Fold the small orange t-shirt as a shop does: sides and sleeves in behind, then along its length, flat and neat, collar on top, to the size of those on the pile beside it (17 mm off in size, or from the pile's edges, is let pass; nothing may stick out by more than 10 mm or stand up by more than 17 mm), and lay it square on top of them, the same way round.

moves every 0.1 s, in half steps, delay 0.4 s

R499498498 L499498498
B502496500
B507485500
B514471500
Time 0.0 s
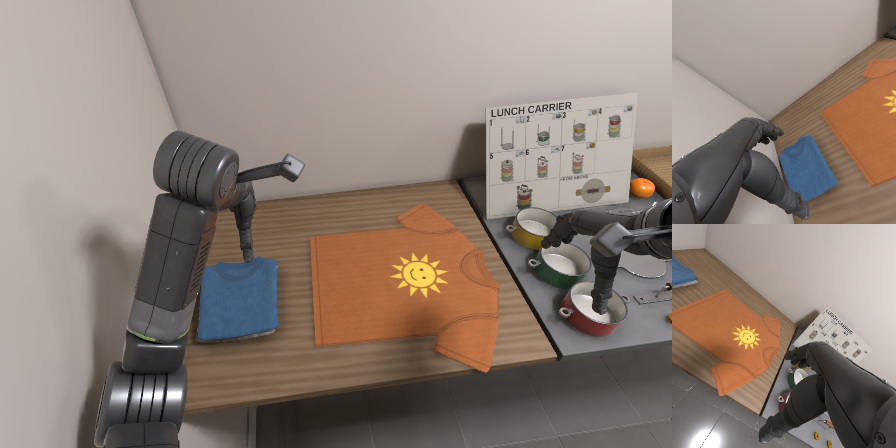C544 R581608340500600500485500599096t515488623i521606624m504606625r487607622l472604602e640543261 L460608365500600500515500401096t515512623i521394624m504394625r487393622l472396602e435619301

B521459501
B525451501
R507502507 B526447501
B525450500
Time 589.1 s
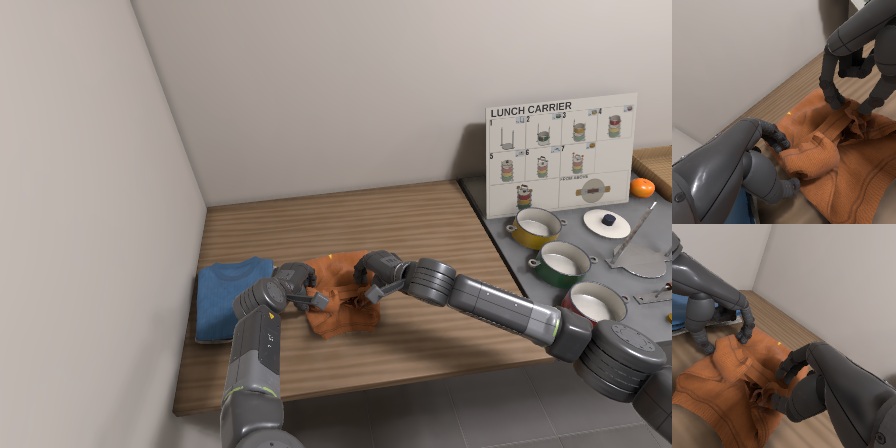C544 R510675385471595513462476589022t515528624i524565625m506565625r490540566l478539559e606646324 L477680384516597519487521403045t515484624i524423626m506423625r490460566l479461559e476621276

L507494481
L508494479
L505492478
L507488477
R503498498 L507486477
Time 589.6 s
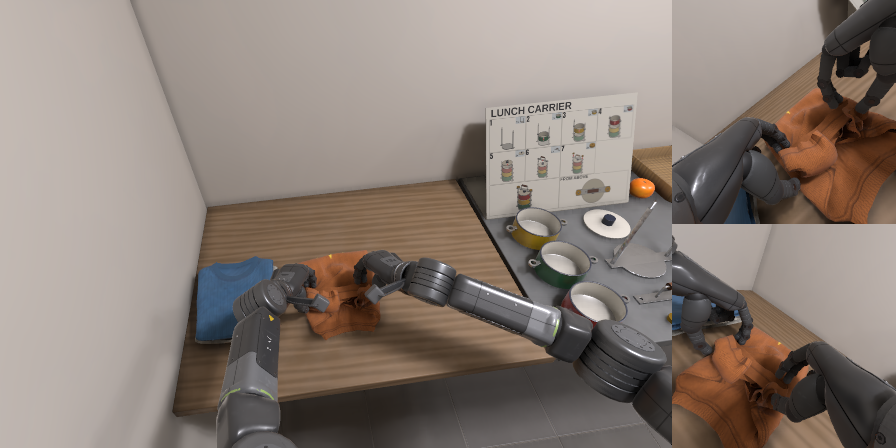C544 R510675385471595513462476589022t515528624i524565625m506565625r490540566l478539559e606646324 L477680382516597519488521403045t515484624i524423626m506423625r490460566l479461559e475619275

L507484477
L507486477
L506484480
L505486481
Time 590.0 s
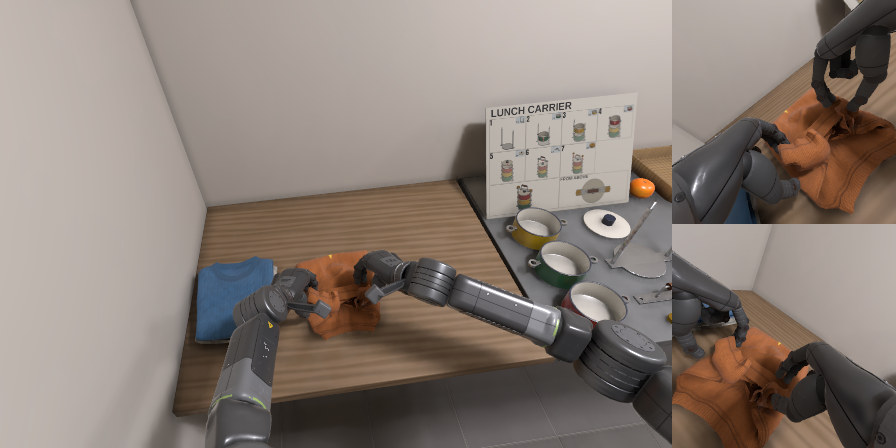C544 R510675385471595513462476589022t515528624i524565625m506565625r490540566l478539559e606646324 L478679378516597519487521403045t515484624i524423626m506423625r490460566l479461559e472616271

L505488485
L504490488
L505492492
hold
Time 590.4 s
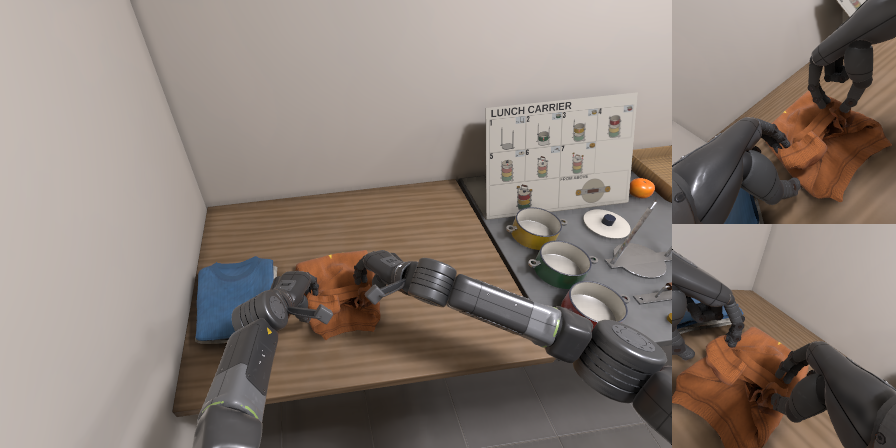C544 R510675385471595513462476589022t515528624i524565625m506565625r490540566l478539559e606646324 L479676375516597519487521403045t515484624i524423626m506423625r490460566l479461559e469612268

hold
hold
R502492499497500499500t500494500i500506500m500506500e494488499 L503496501497500499500t500494500i500506500m500505500
R503488501494498499500t500490500i500510500m500510500e493482500 L504496502496500500500
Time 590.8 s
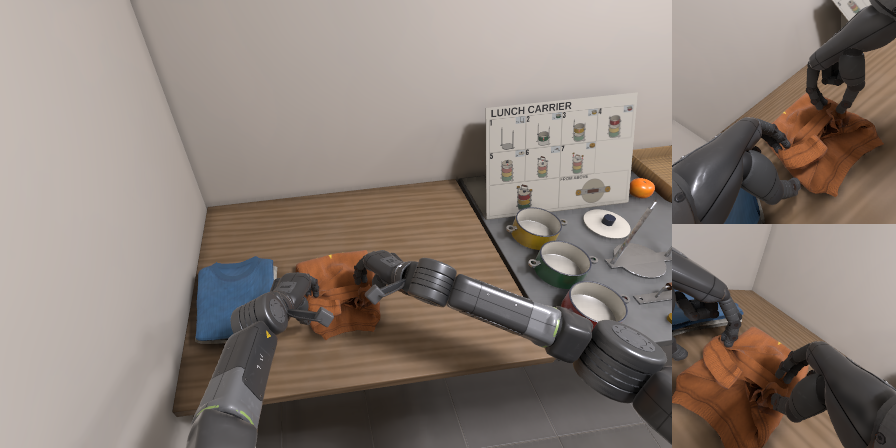C544 R510675385471595513462476589022t515528624i524565625m506565625r490540566l478539559e606646324 L479675372516597519487521403045t515484624i524423626m506423625r490460566l479461559e468609266

R504484502494498499500 L504496507494500501500t500494500i500506500m500505500
R506488501493500497500 L503498505494500501500t500495500i500506500m500505500
R506490501493500497500 L503498505494500501500t500496500i500506500m500505500
R507492503493500497500 L503496505496500500500t500496500i500506500m500505500
R507496503493500497500 L503496505t500496500i500506500m500505500
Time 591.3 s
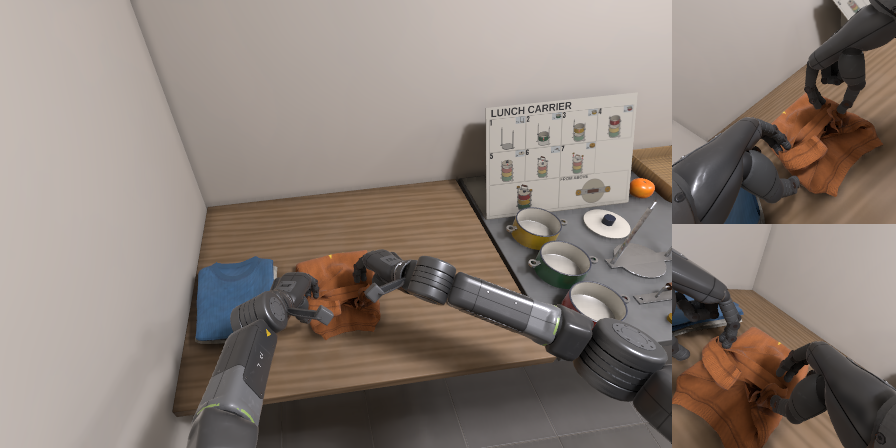C544 R510674385472595512461477589031t515524624i524570626m506570625r490540566l478539559e606644324 L479675373516597518488520403037t515480624i524428626m506426625r490460566l479461559e469609267

R509498504495500496500 L503496505t500496500i500506500m500505500
R509500504495500496500 L505496504t500495500i500506500m500505500
R512502504495502496500e493486500 L505496504t500495500i500507500m500506500
R512504504495504496500e493482500 L503496505t500495500i500507500m500506500
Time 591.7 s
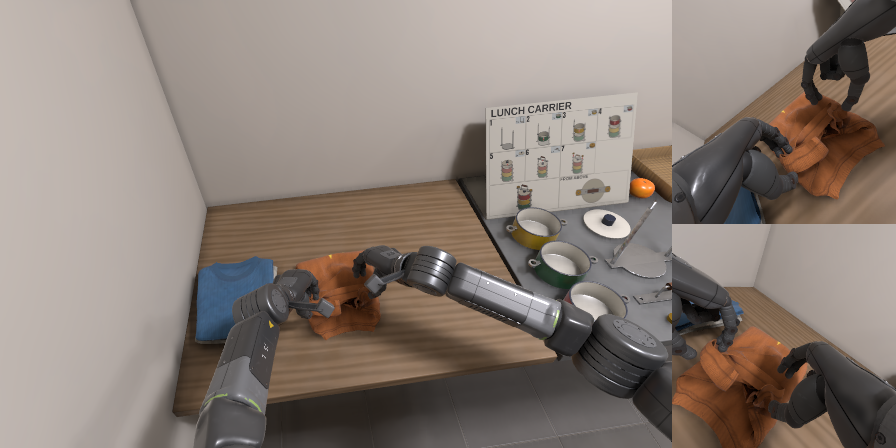C544 R511673386473596507460482590041t515519624i524575625m506575625r490540566l478539559e604642324 L479675374516598514487516402026t515475624i524435626m506432625r490460566l479461559e471609269

R512506504495504496500e494486499 L502496503t500495500i500507500m500506500
R511508503e494494499 L502496503t500495500i500507499m500506500
R506508499 L502498503t500495500i500507499m500506500
R503508498 L503496505t500495500m500506500
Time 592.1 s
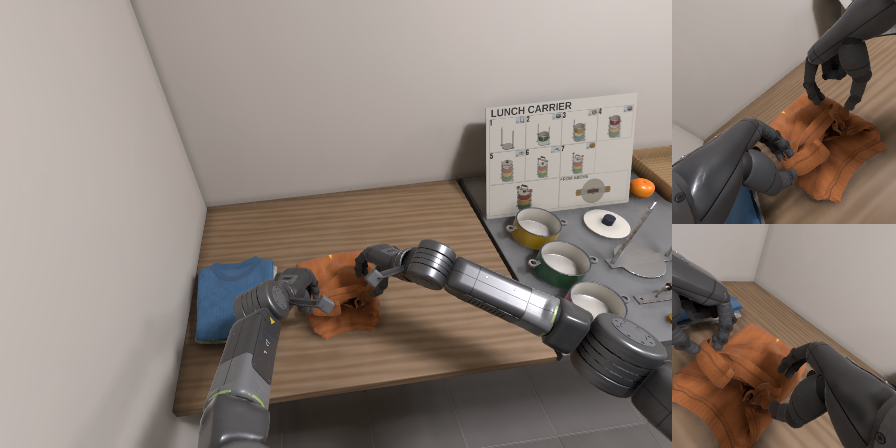C544 R512673387476597504460487591041t515518624i524575625m506575625r490540566l478539559e603640324 L480675375516598513487516402014t515469625i524442626m506438626r490460566l479461559e472610270

R502512496 L505498504t500494500i499504499m500506500
R502514496 L505496504t500493499m500506499
R504512495 L505496504m500502499
R504508495 L504496502t501487496i498506498m499506497r500500499
